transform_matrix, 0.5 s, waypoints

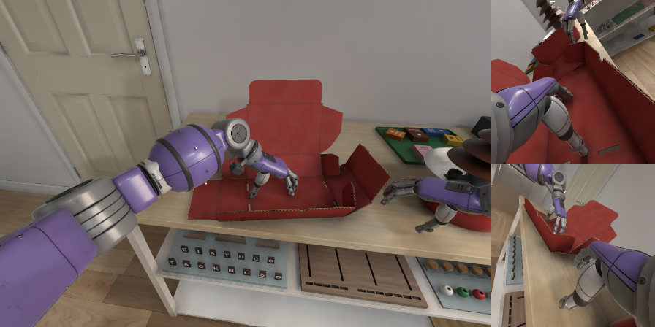R 588 -313 800, 20 25 -95, 60 73 33, 73, tips 15 3 124, 21 91 125, 4 90 125, -12 91 122. L 639 -5 774, 2 -2 -100, -30 95 -3, 96, tips 11 11 123, 20 -102 125, 3 -111 125, -13 -107 121. Base. Camera 204 12 1197, 80 11 -60, 13 -99 0
right matrix: -0.777 0.596 0.205 0.588 0.630 0.734 0.255 -0.313 0.002 0.327 -0.945 0.800; gripper: 0.073; thumb: 0.015 0.003 0.124; index: 0.021 0.091 0.125; middle: 0.004 0.090 0.125; ring: -0.012 0.091 0.122
left matrix: -0.953 -0.301 0.024 0.639 -0.301 0.953 -0.019 -0.005 -0.017 -0.025 -1.000 0.774; gripper: 0.096; thumb: 0.011 0.011 0.123; index: 0.020 -0.102 0.125; middle: 0.003 -0.111 0.125; ring: -0.013 -0.107 0.121
base: 0.000 0.000 0.000

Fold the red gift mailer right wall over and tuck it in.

right matrix: -0.777 0.596 0.204 0.589 0.630 0.734 0.254 -0.313 0.002 0.325 -0.946 0.800; gripper: 0.072; middle: 0.004 0.091 0.125
left matrix: -0.980 -0.197 0.003 0.594 -0.197 0.980 -0.014 0.030 0.000 -0.014 -1.000 0.763; thumb: 0.020 0.014 0.123; index: 0.021 -0.107 0.124; middle: 0.005 -0.103 0.126; ring: -0.013 -0.106 0.121
